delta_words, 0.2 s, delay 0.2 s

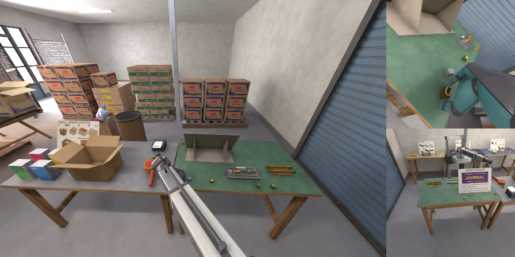R -91 760 581, 0 100 0, 99 0 16, 20, tips 15 21 122, 15 75 123, 6 36 87, -9 31 78, -18 32 70. Base. Camera 786, 0 51 86, 100 0 0

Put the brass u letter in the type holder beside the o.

R down 3 close 6t500505500i500496500m500500500r500500499l500500501 B500500500
